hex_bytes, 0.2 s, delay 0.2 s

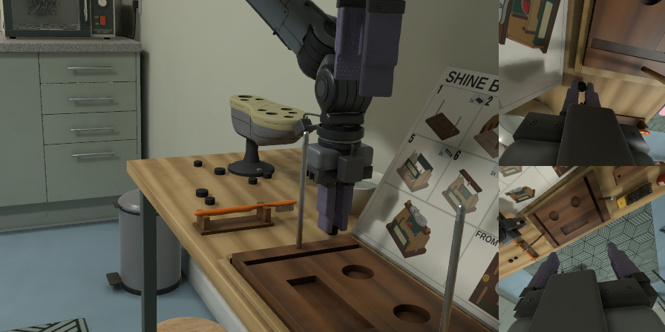R 113 76 589, 0 100 0, 8 0 -100, 94. L 142 338 862, 0 100 0, -92 0 -40, 16. Base. Camera 367, 1 28 96, 100 -4 0

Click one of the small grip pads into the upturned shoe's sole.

8008008008008008000008028015C8800800800FFF800800800
